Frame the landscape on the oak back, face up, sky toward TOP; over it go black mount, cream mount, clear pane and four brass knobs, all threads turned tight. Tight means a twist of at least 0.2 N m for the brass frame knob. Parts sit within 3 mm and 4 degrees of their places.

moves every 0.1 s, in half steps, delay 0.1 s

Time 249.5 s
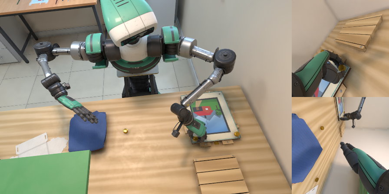C555 R407682344492564424599499489030t555604574i527644597m505653602r482645597l460623585e346665451 L549720337501600499409501541015t516466623i524434624m507437624r491460561l479460555e586657407

L502502500502508501500r500499497l500499498
L502502500500536502500
L502502500500562500500e535498549
L502502500500550500500t502464481m498515493r500499498l500499499
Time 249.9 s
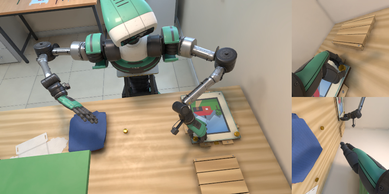C555 R407682343492564424599499489030t555604574i527644597m505653602r482645597l460623585e346665451 L549720338500600499417501555015t519466623i524434624m507439623r490459558l479459552e588658409

hold
hold
Lt497464481i497521492m501512494r499499499
L500502500502504501500
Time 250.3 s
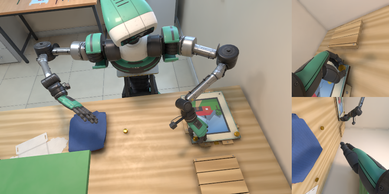C555 R407682344492564424599499489030t555604574i527644597m505653602r482645597l460623585e346665451 L549720337501600499426501568013t521465623i524434625m504440623r490458556l478459551e591657414

L502502500502516501500
L502504500500526502500t497465481m500514493r500499500
L500504500500522500500
hold
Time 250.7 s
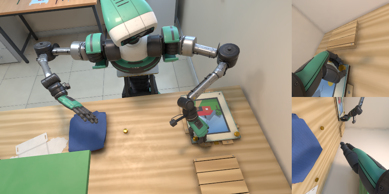C555 R407682344492564424599499489030t555604574i527644597m505653602r482645597l460623585e346665451 L549720338500600499435501576013t522465623i522433624m505441623r490457556l478458551e593658417

L500502498t494465481m501512494
hold
L500502498502504501500
L500504498502514501500t492465481
L500504498502524501500
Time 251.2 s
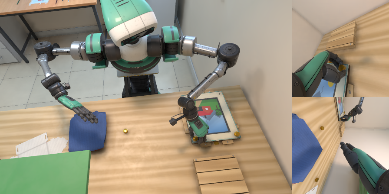C555 R407682344492564424599499489030t555604574i527644597m505653602r482645597l460623585e346665451 L549720338501600499437501578013t522465623i522433624m505440623r490457556l478458551e593658418

L500504498500520502500
hold
L500504498502504500500t490465481
hold
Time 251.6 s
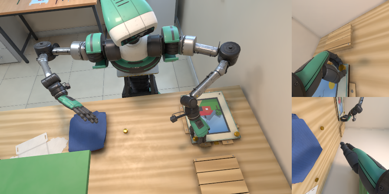C555 R407682344492564423599499489030t555604574i527644597m505653602r482645597l460623585e346665451 L549720338500600499446501584013t522465623i522433624m505441623r490457556l478458551e595659421

hold
L499504496502516501500
L499504496502528501500
L499504496500522502500
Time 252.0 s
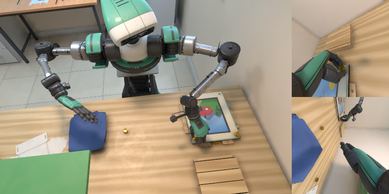C555 R407682344492564423599499489030t555604574i527644597m505653602r482645597l460623585e346665451 L549720338501600499449501586013t522465623i522433624m505442623r490457556l478458551e595659421

L497504497t489465481i500522493m501509495
hold
L497504497502504500500
hold
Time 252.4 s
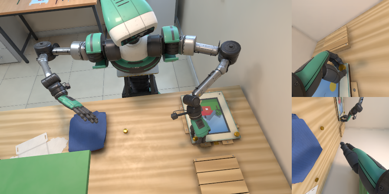C555 R407682344492564423599499489030t555604574i527644597m505653602r482645597l460623585e346665451 L549720338500600499456501590012t523465623i524433624m505442623r490457556l478458551e596660423

Lt493472487i497515496m501507497
Lt496491497i499505499m500502499
L497504497502502500500t500501500i500499500m500499500
L497504497502500500500t499502500i500499500
Lt499502500i500498500m500498500
L498496499500500502500t498502500i500497500m500497500
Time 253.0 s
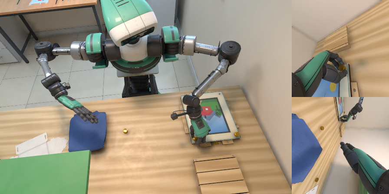C555 R407682344492564424599499489030t555604574i527644597m505653602r482645597l460623585e346665451 L549720338501600499456501590015t524467623i525433624m504442623r490457556l478458551e596659423

L498486499t497507501i500493501m500491501r500501501l500501501
L495468497t493515501i499487500m501483501r500500503l500501504e498486499
L491454498498502499500t493514501i499491501m501482501r500501504l500501503e498480500
L482448500491506498500t495508501i499496500m502490501r500503504l501501506
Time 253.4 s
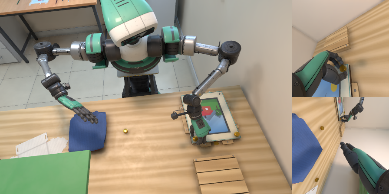C555 R407682343492564424599499489030t555604574i527644597m505653602r482645597l460623585e346665451 L549717337500600499456501590030t521474624i525425625m504433624r490458557l478459553e596658423

L466448502481512498500t497502500i500502500m501498501r500502506l501501504
L441452502468520497500i500504500l501501504
L422456501458528496500t499500500
L410460502451532493500r500500502
